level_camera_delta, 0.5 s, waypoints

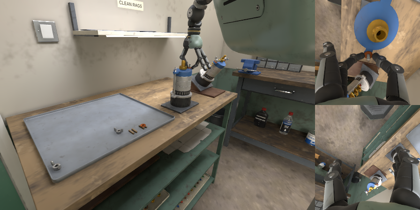R 394 -19 608, 0 100 0, -100 0 -1, 126, tips 0 -75 145, 23 74 147, 0 74 147, -23 74 147. L 170 138 815, -1 100 0, -84 0 55, 16, tips 0 20 144, 23 -86 142, 0 -14 145, -23 -91 139. Base. Camera 343, 1 40 92, 100 -2 0

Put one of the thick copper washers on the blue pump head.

R500500500 L501502499500500500486t500495498i500495496m500505498r500500501 B500500500
